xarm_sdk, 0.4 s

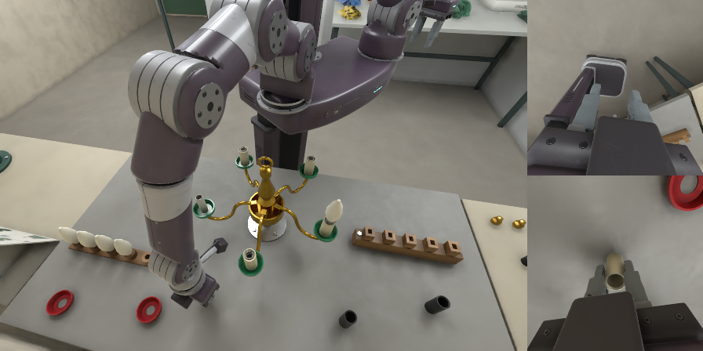R 220 -569 44, -1 1 -100, -92 -40 1, 27. L 72 411 330, 0 0 -100, 100 -5 0, 42. Base. Camera 445 -539 670, -52 38 -76, 61 79 -3
right.set_servo_cartesian([219.9, -569.4, 43.9, 179.7, 0.6, -66.5])
right.set_gripper_position(244)
left.set_servo_cartesian([72.2, 410.7, 330.1, -179.9, 0.2, 86.9])
left.set_gripper_position(382)
base.move(0.0, 0.0, 0.0)

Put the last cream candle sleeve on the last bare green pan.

right.set_servo_cartesian([198.3, -557.6, 95.1, 180.2, 0.7, -70.0])
right.set_gripper_position(12)
left.set_servo_cartesian([72.5, 410.6, 330.2, -179.9, 0.1, 86.9])
base.move(0.1, 0.1, 0.0)
